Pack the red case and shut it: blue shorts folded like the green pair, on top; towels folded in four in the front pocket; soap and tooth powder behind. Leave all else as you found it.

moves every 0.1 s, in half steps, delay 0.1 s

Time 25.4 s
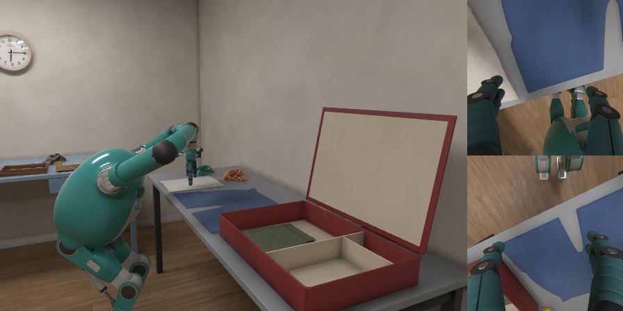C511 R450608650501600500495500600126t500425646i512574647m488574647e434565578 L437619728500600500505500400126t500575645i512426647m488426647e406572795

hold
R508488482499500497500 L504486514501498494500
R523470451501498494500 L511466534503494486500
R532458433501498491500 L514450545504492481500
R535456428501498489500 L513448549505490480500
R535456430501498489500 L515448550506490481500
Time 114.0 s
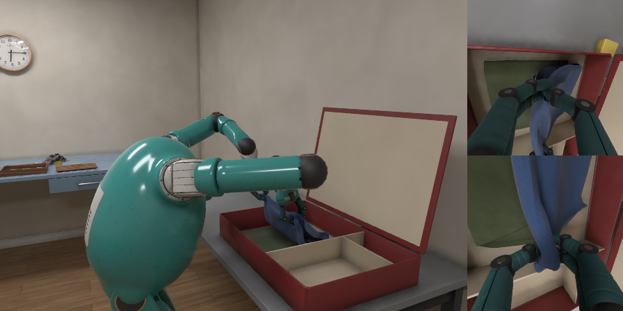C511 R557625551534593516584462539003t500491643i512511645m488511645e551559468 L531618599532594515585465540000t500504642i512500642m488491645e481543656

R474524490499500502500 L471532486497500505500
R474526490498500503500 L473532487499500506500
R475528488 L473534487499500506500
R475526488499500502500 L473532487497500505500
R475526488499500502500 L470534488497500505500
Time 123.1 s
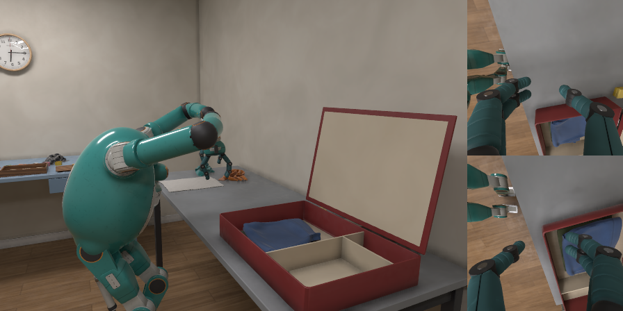C511 R481593607508600502597491522064t500459646i512540647m488540646e474542531 L473593666509600502597491522045t500531646i512470647m488470647e435533733

B484541486
B484541486
B484541486
B484541486
B484542486
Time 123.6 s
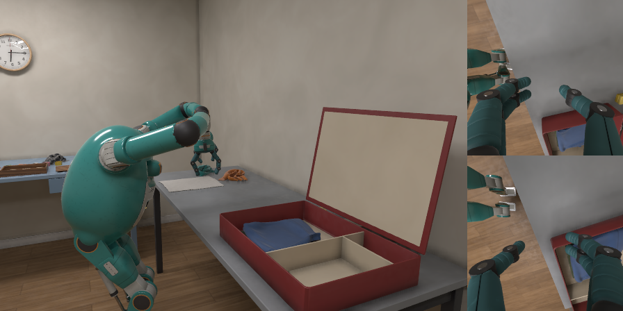C511 R469593623509600501598491517064t500459646i512540647m488540646e458542547 L464593682509600501598491517045t500531646i512470647m488470647e430533751

B484542486
B484542486
B484541486
B484541486
B483541486
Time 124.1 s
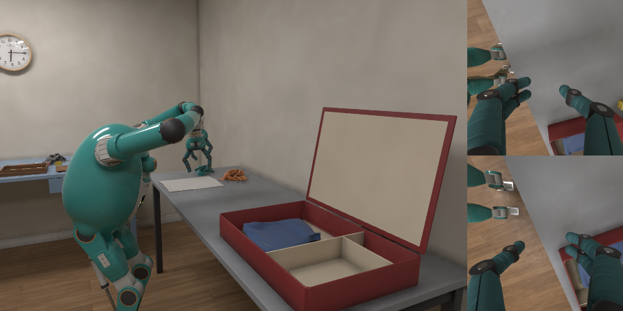C511 R458593639509600501599491511064t500459646i512540647m488540646e443542565 L456593699509600501599491511045t500531646i512470647m488470647e426533769

B483542486
B484541487
B485541487
B485540486
B484540486
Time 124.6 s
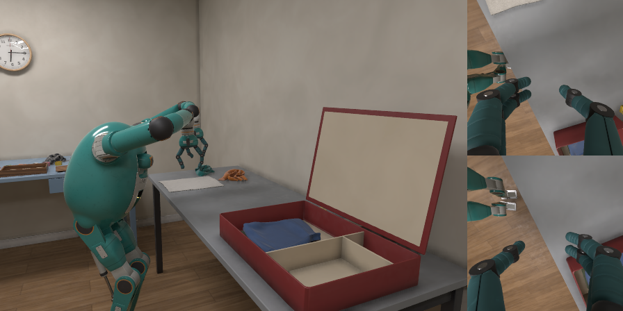C511 R448593656509600501599491506064t500459646i512540647m488540646e429542582 L450593716509600501599491506045t500531646i512470647m488470647e423533788

B484539487
B485539487
B486538487
B486537488
B485537488
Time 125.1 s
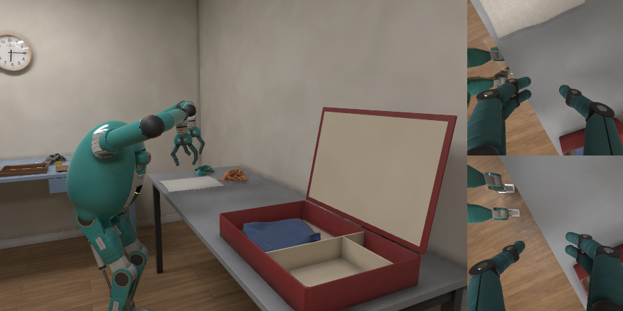C511 R440593673509600500600491501064t500459646i512540647m488540646e417542600 L444593733509600500600491501045t500531646i512470647m488470647e421533805

B485536488
B486535488
B487534488
B487534489
B487533489
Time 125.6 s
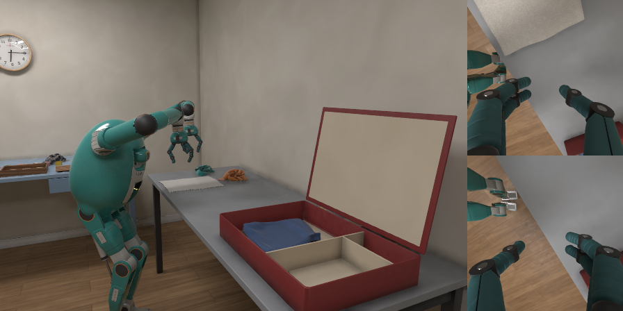C511 R432593688509600500600491497064t500459646i512540647m488540646e406542616 L439593748509600500600491497045t500531646i512470647m488470647e419533821

B488532489
B488530489
B488529490
B489528491
B490528491
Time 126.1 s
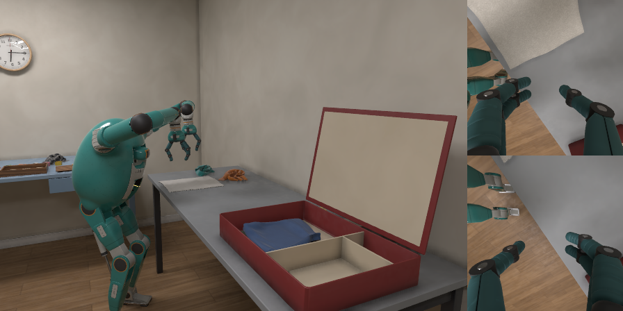C511 R426593701509600499599491493064t500459646i512540647m488540646e398542631 L436593761509600499599491493045t500531646i512470647m488470647e419533835

B490527491
B490525492
B490523492
B491522492
B492521493
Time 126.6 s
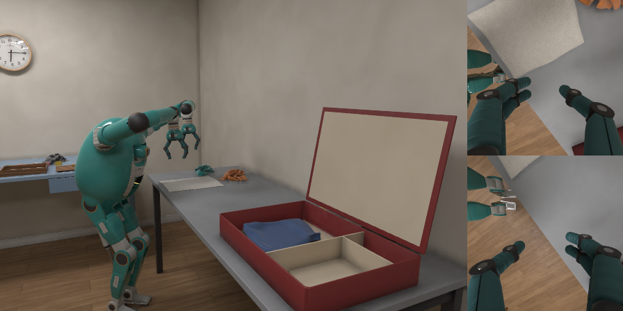C511 R422593712509600499599491490064t500459646i512540647m488540646e392542643 L433592771509600499599491490045t500531646i512470647m488470647e419533846

B492520494
B492519494
B493517494
B494516494
R501500498 B495514495
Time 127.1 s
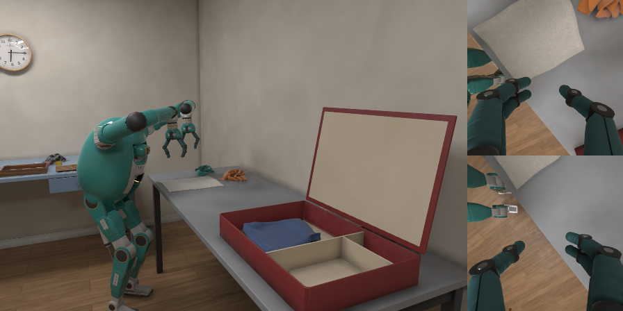C511 R419593721509600499599491488064t500459646i512540647m488540646e387542652 L432592779509600499599491488045t500531646i512470647m488470647e419533855

B495513496
B495511496
B496510497
B497509497
B497507498
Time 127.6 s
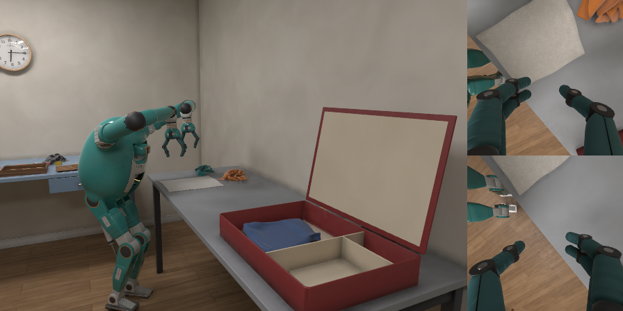C511 R418593726509600499599491486064t500459646i512540647m488540646e385542657 L431592784509600499599491486045t500531646i512470647m488470647e419533860

B498505498
B498504499
hold
hold
hold
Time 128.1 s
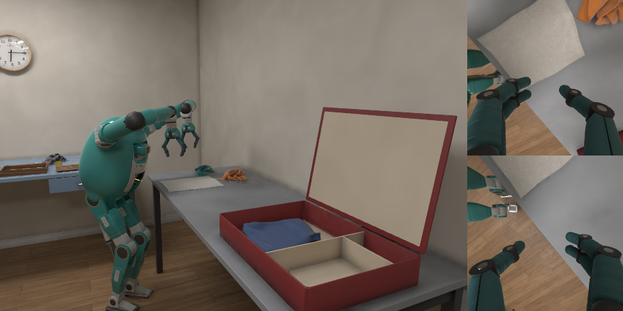C511 R417593727509600499599491486064t500459646i512540647m488540646e384542659 L431593786509600499599491486045t500531646i512470647m488470647e419533861

hold
R495506513500486500500 L507506508500506500500
R490514526499472502500 L513512517502512501500t500501500i500499500m500499500
R488516532499466502500 L517514519502516501500
R488516532500466500500i500499500m500499500 L518512517500516500500
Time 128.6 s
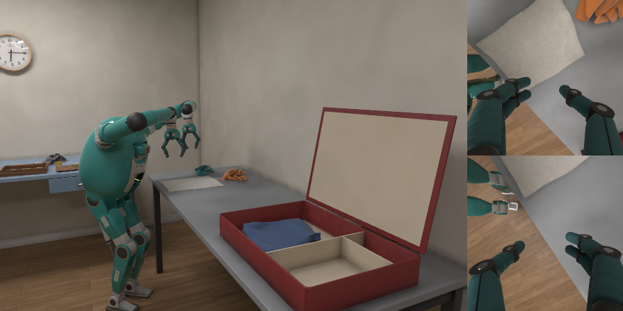C511 R416595732508600499600492502064t500459646i512540647m488540646e387543661 L433595788508600499597492479046t500532646i512469647m488469647e419535863

R488516532500466500500 L518512517499516502500
R488516530497466501500 L517514519501516503500t500501500m500499500
R489516531497466501500 L517514519502514501500
R489518531499468502500t500501500 L517514519502514501500
R488518530499468502500 L517514519502516501500
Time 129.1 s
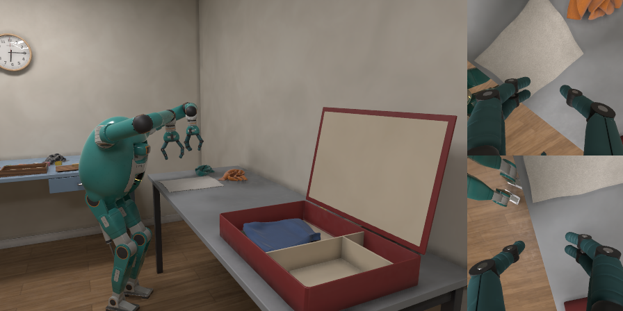C511 R413599740507600501594493533063t500459646i512540647m488540646e392546667 L438598793507600498593493465047t500533646i512469647m488469647e418538867

R488516530499466502500 L515514518500516500500t500501500i500499500m500499500
R488516532500466500500 L516512516500516500500
R489516531500466500500 L518512517502516501500
R488516530499466502500t500504500i500497500m500497500 L517514519502514501500
R489516531499468502500t500501500i500499500m500499500e515504527 L517514519500514500500i500499500m500499500
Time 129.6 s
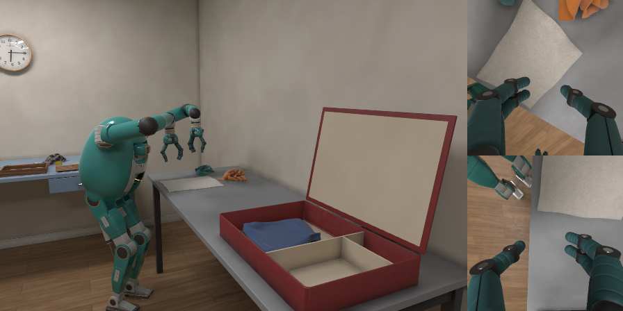C511 R410604749506600502579494561061t500460646i512539647m488539646e397550673 L442602798505600498587494451048t500533646i512468647m488468647e417541870

R489516531499468502500 L517514519500516500500
R488514532500466500500i500499500m500499500 L516514516502516501500
R487516531500466500500 L516514516501516503500
R488516530499466502500 L516512516501514503500t500501500i500499500m500499500
R489516531499466502500 L517512519502514501500
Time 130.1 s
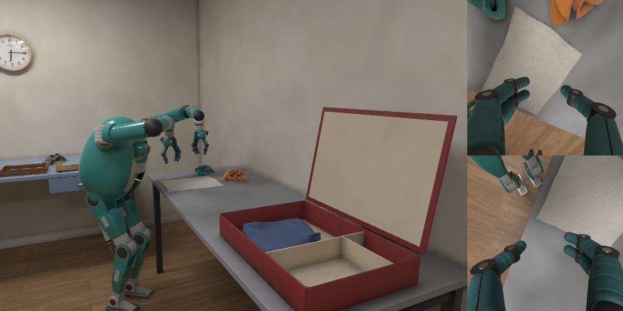C511 R406608757504600502556496583060t500461646i512538647m488538646e401552681 L447605802504600498579496439049t500534646i512467647m488467647e416543873

R489516531499468502500t500501500i500499500 L517514519502516501500t500501500i500499500
R489516531500468500500 L517514519500516500500
R489516531498466499500 L515514518500516500500
R487516531497466501500 L515512518500514500500
R487516531499466502500t500501500 L518514517502514501500t500501500i500499500m500499500
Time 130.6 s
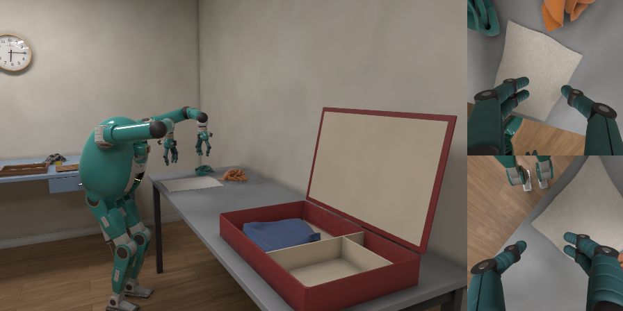C511 R403613766503600501527498596059t500461646i512537647m488538646e404555690 L451609807503600498570497428051t500534646i512467647m488467647e415545875

R489516531500468500500m500499500 L518514517502516501500
R489516531500468500500 L516514516502516501500
R489516531499466502500 L515512518500516500500
R489516531499466502500t500501500 L515512518500516500500t500501500i500499500m500499500
R489516531500466500500i500499500m500499500 L518512517502514501500
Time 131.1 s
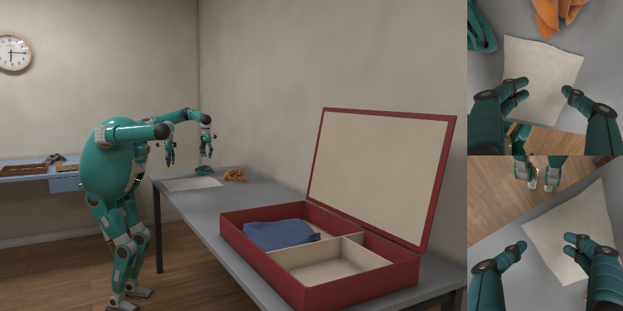C511 R400617774501600501496499600058t500462646i512537647m488537646e407559698 L456613812502600499558498419052t500535646i512466647m488466647e415547876

R487516531500466500500 L518514517502514501500
R487516531499468502500 L518514517499516502500
R488516532499468502500 L515514518499516502500t500501500i500499500m500499500e500500500
R489516531500466500500 L515512518502514501500
R490514529500468500500e501502531 L515512518502514501500
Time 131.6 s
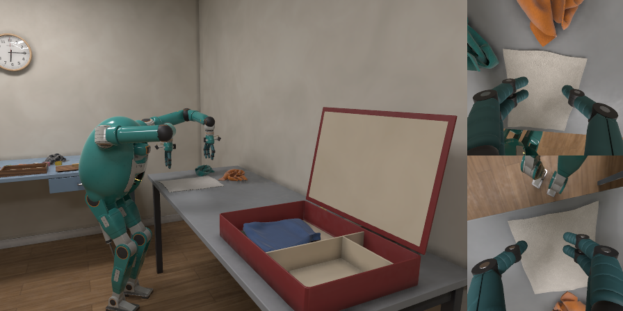C511 R397621783500600501465500594056t500463646i512536647m488536647e408562708 L460617817500600500546500411054t500536645i512465647m488465647e415549876

R495508518500482500500 L510508510
R497504505500494500500
hold
hold
R499524502 L501530498
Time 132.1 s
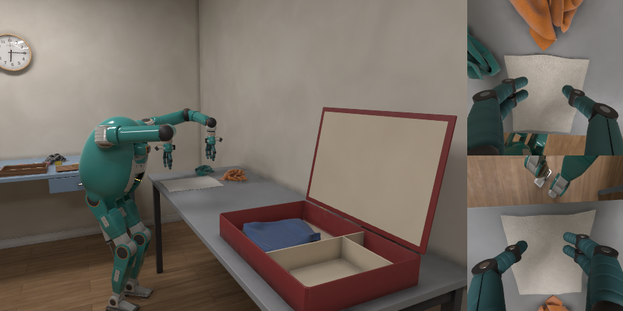C511 R396623785500600500457500590056t500463646i512536647m488536647e408562710 L462618818499600500543500410054t500536645i512465647m488465647e415549876

R498550503 L501560498
R498562503 L499574497
R499560502 L500572496
R497560501 L499572497501500498500
R496560502 L501572498
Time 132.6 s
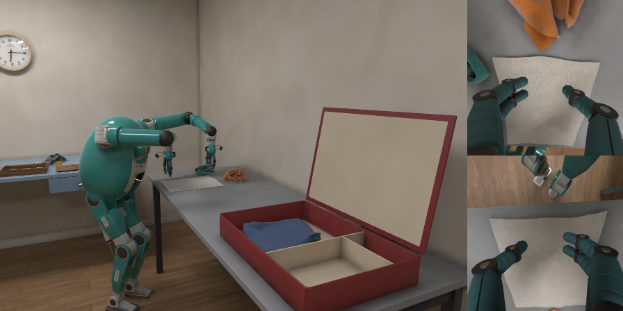C511 R396638785500600500457500590056t500463646i512536647m488536647e408571711 L462636817499600500543500410055t500536645i512465647m488465647e418556874

R498560503 L501570498
R499556502500500500500 L501568498
R500540500 L499550497e506514494
R500524500 L498528499
R500516500 L500516500
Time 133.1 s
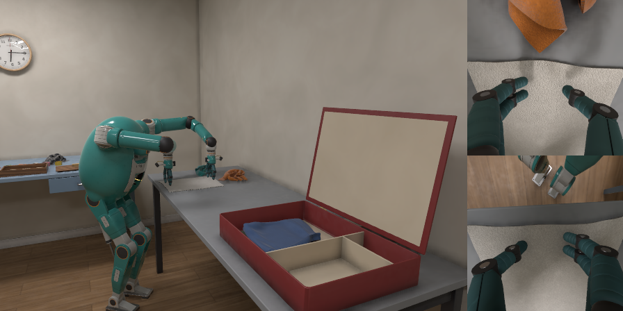C511 R396650786500600500457500590056t500463646i512536647m488536647e407579713 L462650817500600500543500410055t500536645i512465647m488465647e421562872

R498516499 L499520502
R500516500 L502520501
R500514500 L500516500
R500510500 L500510500
hold
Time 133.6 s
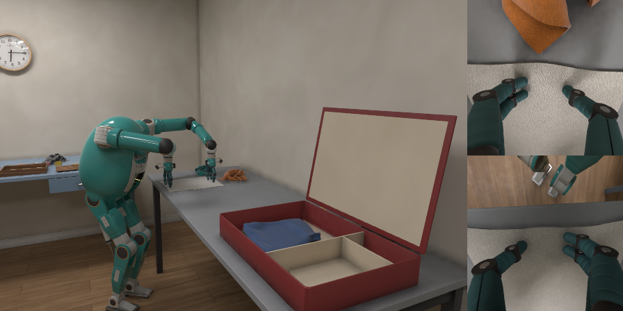C511 R396653786500600501457499590056t500462646i512536646m488536646e407580713 L461654817500600500543500410055t500536645i512465647m488465646e421564871

hold
Rt500501500 L500504500
R500506500t500503500i500497500m500497500 L500506500
Rt500510498i500493499m500493499 Lt500493499i500505499m500505499
Rt500520496i500485498m500485498 Lt500487498i500510499m500510499
Rt500525493i500480496m500480496 Lt500482496i500514498m500514498
Rt500517496i500485498m500485498 Lt500486496i500513498m500512498
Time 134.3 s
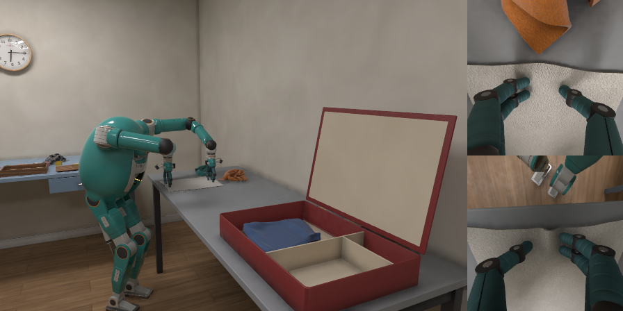C511 R395653786500600501457499590026t500480642i512523644m488523644e407581713 L461655817500600500543500410035t500525644i512472645m488473645e421564871

Rt500506500m500492500 Lt500493499i500508499m500508499
Rt500499502i500498501 Lt500499501i500503500m500503500
Rt500497503i500501502m500501502 Lt500502502i500500501m500500501
Rt500492503i500506502m500506502 Lt500506502i500496502m500496502
Rt500486503i500511502m500511502 Lt500510502i500493502m500493502
Rt500485503i500513502m500513502 Lt500510502i500492502m500492502
